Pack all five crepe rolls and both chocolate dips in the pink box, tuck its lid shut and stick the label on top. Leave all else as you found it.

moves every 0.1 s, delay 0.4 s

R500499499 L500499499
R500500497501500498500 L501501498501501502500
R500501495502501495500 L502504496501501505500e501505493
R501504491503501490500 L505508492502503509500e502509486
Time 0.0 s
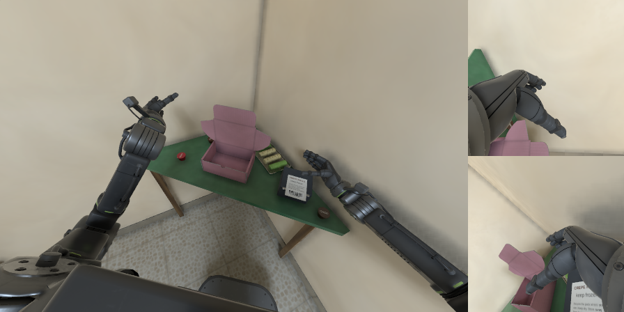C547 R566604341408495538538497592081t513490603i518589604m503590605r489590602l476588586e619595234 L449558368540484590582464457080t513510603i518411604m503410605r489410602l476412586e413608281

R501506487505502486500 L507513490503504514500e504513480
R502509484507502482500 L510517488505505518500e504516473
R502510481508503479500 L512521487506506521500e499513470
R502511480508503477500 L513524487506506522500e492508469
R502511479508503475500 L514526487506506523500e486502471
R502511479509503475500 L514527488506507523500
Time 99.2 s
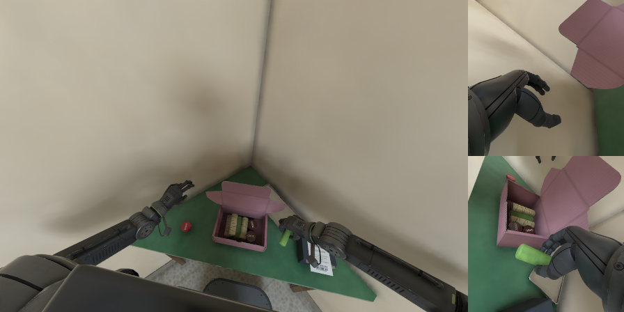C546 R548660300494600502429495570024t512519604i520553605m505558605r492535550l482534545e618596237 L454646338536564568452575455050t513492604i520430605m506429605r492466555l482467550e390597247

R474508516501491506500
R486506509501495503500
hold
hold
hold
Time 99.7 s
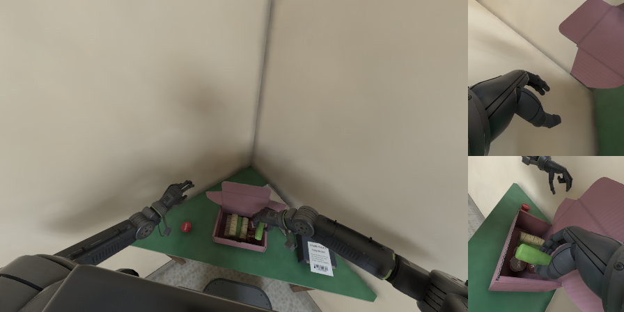C547 R527662308482598497415486551024t512519604i520553605m505558605r492535550l482534545e608603252 L454646338536564568452575455050t513492604i520430605m506429605r492466555l482467550e391597246

hold
R500513500
R500526501
R499540502
R499544503
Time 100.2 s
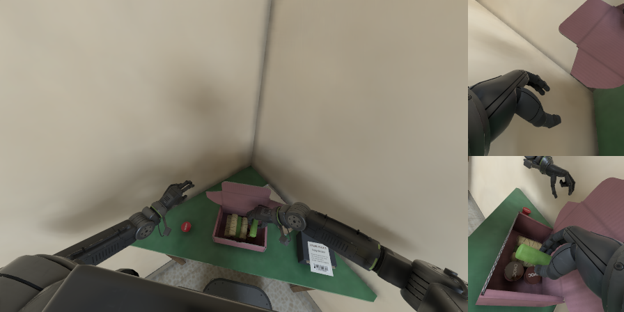C547 R524663310481598497414485548024t512519604i520553605m505558605r492535550l482534545e606603254 L454646338536564568452575455050t513492604i520430605m506429605r492466555l482467550e390597246

R499539502
R500528502e488507505
R500515500e493503504
hold
hold
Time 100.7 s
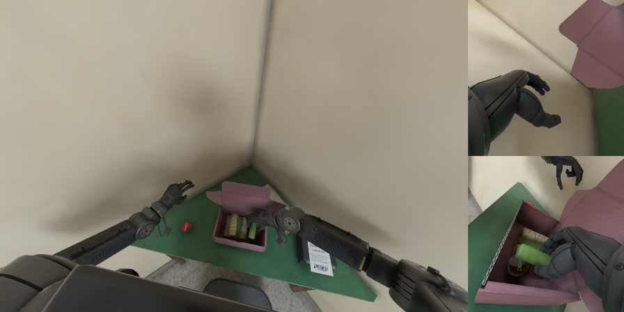C547 R524676311480598497414485548024t512519604i520553605m505558605r492535550l482534545e601608255 L454646338536564568452575455050t513492604i520430605m506429605r492466555l482467550e390597246

hold
hold
Rt500503500i500498500
R500499499t500499500i500500501m500499500
Ri500501500m500501500
R500497499t500498500i500502500m500502500
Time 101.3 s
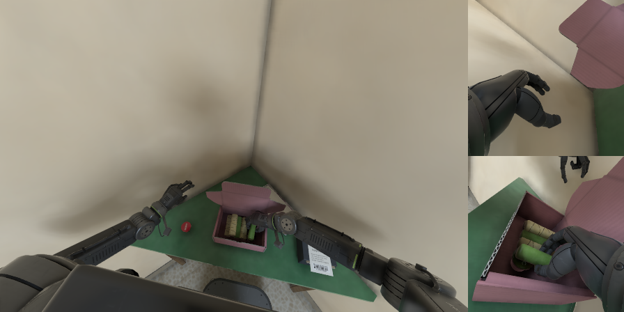C547 R524680311481598497414485548023t512520604i520553605m505557605r492535550l482534545e599608256 L454646338536564568452575455050t513492604i520430605m506429605r492466555l482467550e391597246

R501492498t500498500i500503499m500503500
R501485498t500497500i500503500m500503500
R502475497t500492500i500512500m500509500r500500502l500500501
R503467496t500487500i500517500m500513500r500499502l500499503
R505459494502502501500t500483500i500520500m500517500r500499503
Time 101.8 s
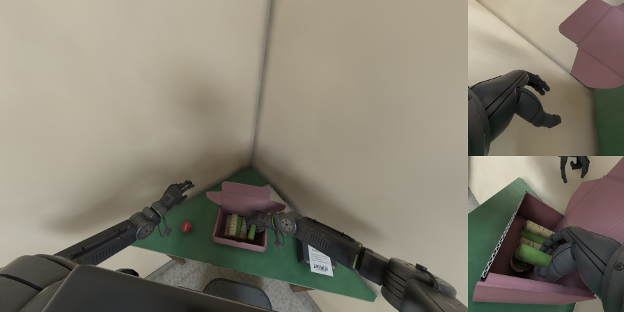C547 R523680311481598497414485548027t512517604i520555605m505559605r492535550l482534545e600608256 L454646338536564568452575455050t513492604i520430605m506429605r492466555l482467550e391597246

R508455491505505501500t500482500i500519500m500518500l500499503
R513455488509509503500t500484499i499514500m500517501r500500502
R518456485513512504500i499508499m500512500r500500502
R524459485516514505500i500506499l501500501
R529461487517515505500i500503499
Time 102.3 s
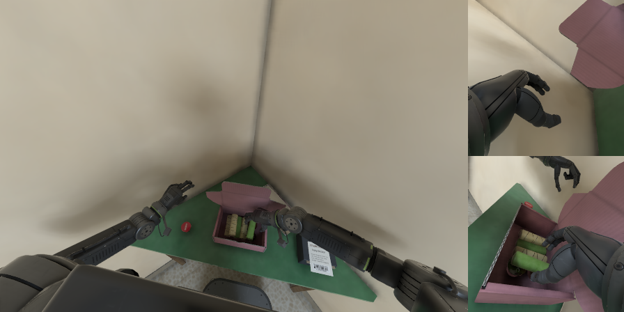C547 R525667310480598499415483550066t512500605i520578606m505578605r492534553l482533548e606604253 L454646338536564568452575455050t513492604i520430605m506429605r492466555l482467550e391597246

R535462490517515505500
R539463493517516505500
R542463499517516505500
R542462505517516506500
R538462514517516506500
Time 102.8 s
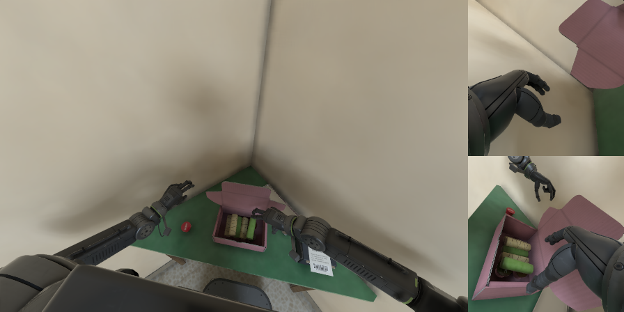C546 R534650306477595522426468560081t512490603i520588605m505590605r492534555l482533549e615600235 L454646338536564568452575455050t513492604i520430605m506429605r492466555l482467550e390597246

R532463522517516505500
R522466532517517505500
R513468540517518505500
R505469545516518505500
R500470546516518505500
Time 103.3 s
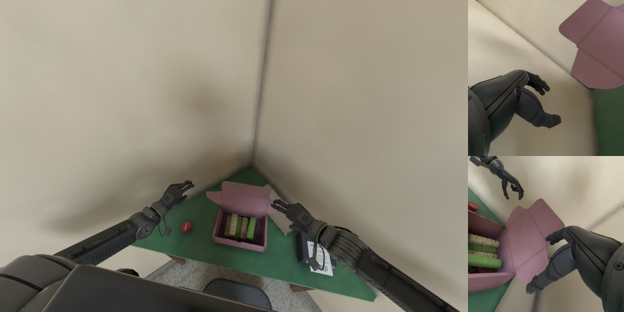C546 R549635310477585548443449564081t512490603i520589604m505590605r492534555l483533550e618596218 L454646338536564568452575455050t513492604i520430605m506429605r492466555l482467550e390597247

R499471541515517504500
R500474533513515504500
R503479522510511503500
R504485513507508502500
R503491506
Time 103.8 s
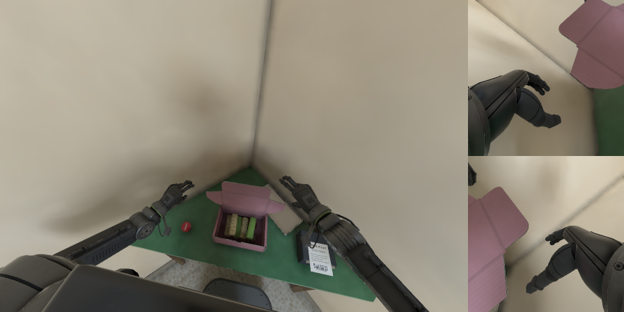C546 R552622328485571569462432562081t512490603i520589604m505590605r492534555l483533550e602613217 L454646338536564568452575455050t513492604i520430605m506429605r492466555l482467550e390597246

hold
R501498500
hold
hold
B496501498
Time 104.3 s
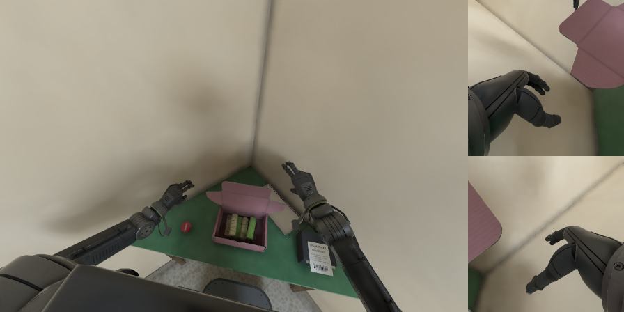C546 R553616334491564576471425559081t512490603i520589604m505590605r492534555l483533550e592620219 L454646338536564568452575455050t513492604i520430605m506429605r492466555l482467550e391597246

B485502492
B470504483
L499497495501500500500 B456506475
L499497493 B447508470
B443509469
B446508470
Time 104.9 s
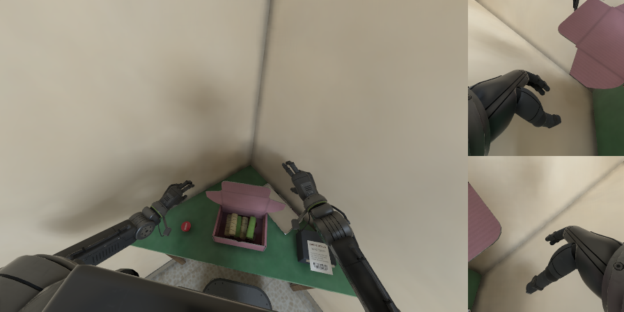C547 R553616333491564576471425560081t512490603i520589604m505590605r492534555l483533550e590619214 L454647336536564568452575454050t513492604i520430605m506429605r492466555l482467550e389597242

B455507475
L501501504 B468505482
B484502491
hold
hold
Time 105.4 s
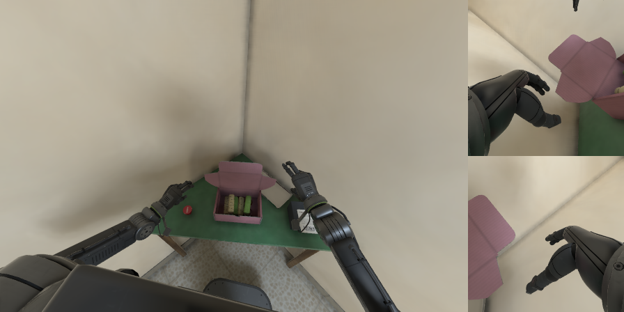C546 R553615335492563577471425559081t512490603i520589604m505590605r492534555l483533550e591620219 L454646339536563569452576456050t513492604i520430605m506429605r492466555l482467550e391597247

hold
hold
hold
hold
hold
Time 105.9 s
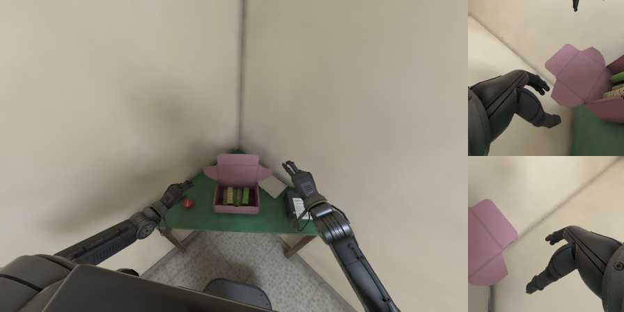C547 R553616334491564577471425559081t512490603i520589604m505590605r492534555l483533550e591620219 L454646338535564569452575455050t513492604i520430605m506429605r492466555l482467550e390597246

hold
hold
hold
hold
R495494504499502500500 L501499503501498498500t500501500i500499500m500499500
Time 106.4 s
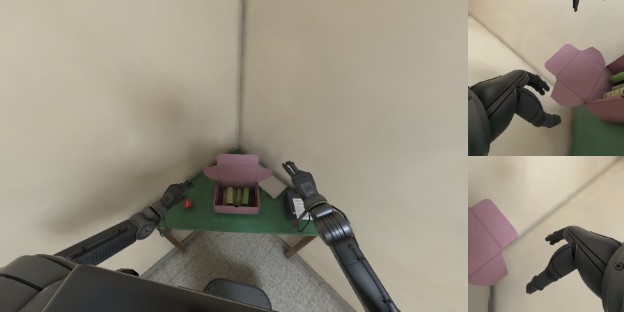C546 R553616335492564577471425559081t512490603i520589604m505590605r492534555l483533550e591620220 L454646338536563569452575455050t513492604i520430605m506429605r492466555l482467550e391597247

R490488511497504500500 L501498508503495496500t500506500i500493500m500494500
R485478519493507500500 L502498515505492493500t500511500i500489500m500489500
R481469524488510498500 L502498521506489490500
R477463528485513497500 L503498526508486488500t500506500
R474462529483515495500e458503578 L503497530509484486500
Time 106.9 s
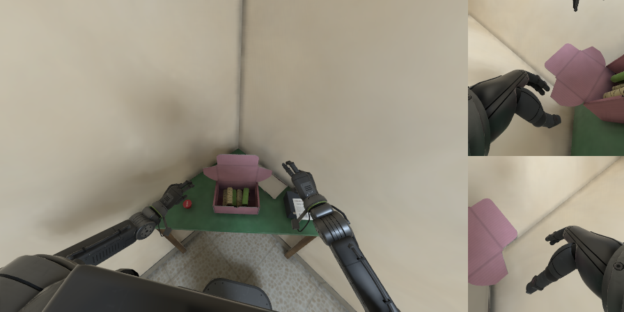C546 R552615335492564576471425560081t512490603i520589604m505590605r492534555l483533550e589621222 L454646338535563569453576455051t513493604i520429605m506429605r492466555l482467550e392598247

R470471529487518494500e459496575 L504496532509483486500
R467484529492521493500e462491563 L506496533509483485500
R466503526502522494500e464494539 L507495534510483485500
R467518522510520495500e471497521 L507495534510483485500
R470529518518516496500e485500507 L505495534510482485500
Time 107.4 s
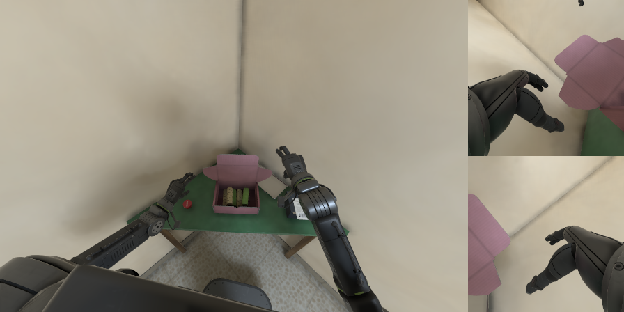C546 R545604346506576564479438576081t512490603i520589604m505590605r492534555l483533550e575624246 L455645348531551580473586457072t513503604i520419605m506418605r492466555l482467550e403611246

R474534514523510498500e491502498 L504495534509483485500
R479535511525504500500e496503492 L505495531508484486500
R483533509525498503500e498504490 L506496527507487488500
R487530507525493505500e504502493 L508497519505490491500
R490526506524490506500e509500498 L510497512503493494500
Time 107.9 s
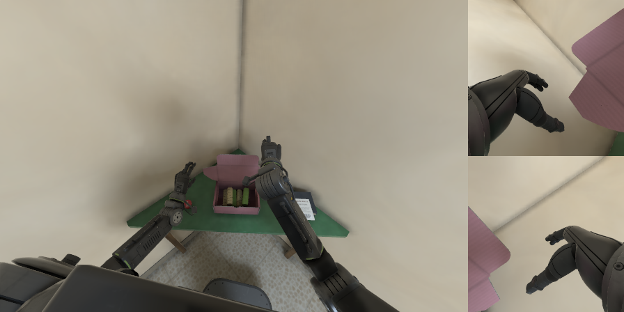C547 R532608355529571564497434575081t512490603i520589604m505590605r492534555l483533550e565623256 L456643363520533592501594466072t513503604i520419605m506418605r492466555l482467550e422622253

R492523506523487507500e514496505 L508498506
R494521507521486507500 L505499502501498499500
R497519509519487507500 L502499500
R498518510516488506500
R499515511512491505500
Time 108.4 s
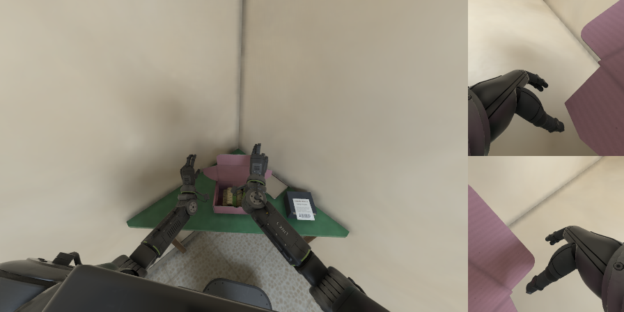C547 R526619360523546585498412548081t512490603i520589604m505590605r492534555l483533550e566623253 L458642372509524597519595475072t513503604i520419605m506418605r492466555l482467550e434625260

R500512511508493504500
hold
R501502504
hold
Rt501499500
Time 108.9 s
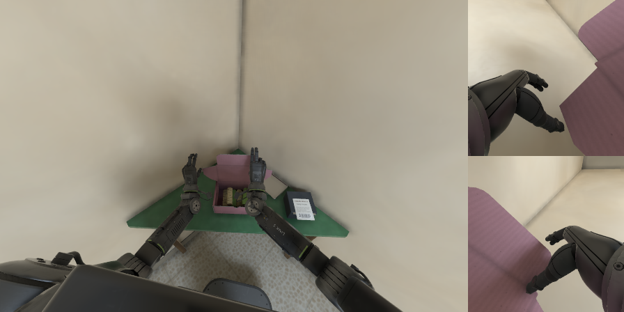C547 R524626365506526596500404526081t512490603i520589604m505590605r492534555l483533550e569620261 L459642373508523597520595476072t513503604i520419605m506418605r492466555l482467550e435625261

hold
hold
R500505501
R500510502
R500512499
R500511493t500501500
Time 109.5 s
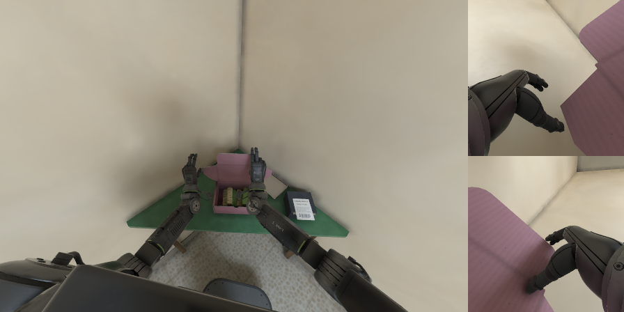C547 R524628367503524597501403524081t513489603i520589604m505590605r492534555l483533550e568619262 L459642373508523597520595476072t513503604i520419605m506418605r492466555l482467550e435625261

R500510484
R500510477
R500511473i500495502
R500513470i500492503
R500517467i500489504
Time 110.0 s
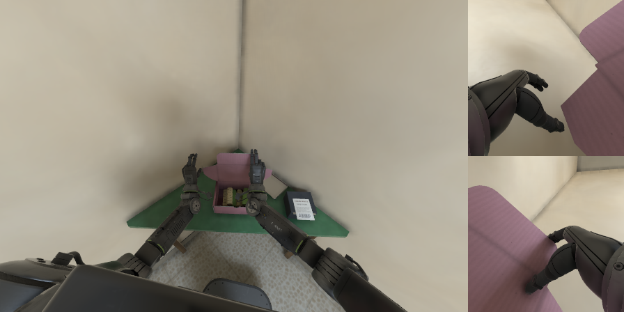C547 R524631366503524597501403524081t513489603i520593603m505590605r492534555l483533550e568619262 L459642373508523597520595476072t513503604i520419605m506418605r492466555l482467550e435625261

R500523465i500486506
R499530469i499483507
R500537477i499480508m500496501
R500538487i499476509
R500534494i499481506
